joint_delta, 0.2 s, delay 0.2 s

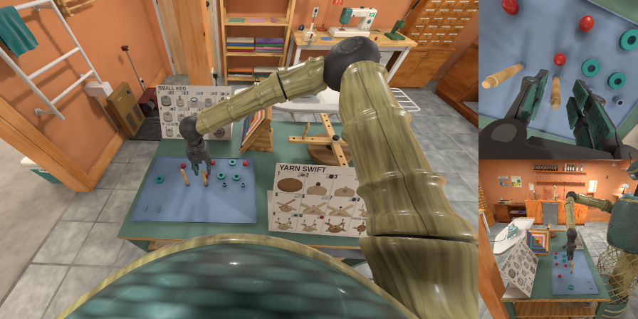R joints 104 4 62 102 100 61 -94, 601 194 922, 0 -1 -100, 11 -99 1, 40. Torso joints 721. Base. Head 3 50. Camera 127 4 1565, 64 4 -77, 6 -100 0

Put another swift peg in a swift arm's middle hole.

R494498495498493495502500 B500500500
